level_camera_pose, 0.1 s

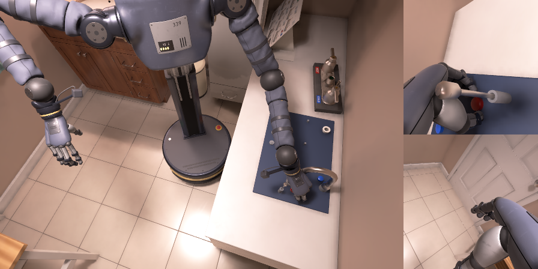R -495 688 351, 0 100 0, 21 0 -98, 96, tips 15 -12 123, 21 106 124, 4 106 125, -13 107 122, -28 104 102. L 309 985 261, 18 97 14, -42 -5 90, 33, tips 15 -23 125, 24 -71 125, 6 -70 126, -10 -41 66, -21 -39 60. Base. Camera 1011, -7 87 48, 100 8 0
R376672338500600500521500402096t500500500i500500500m500500500r500500500l500500500 L577746315518597514458495590033t500500500i500500500m500500500r500500500l500500500 B500500500

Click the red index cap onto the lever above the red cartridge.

L577747316518597514458495590026t500494500i500503500m500503499
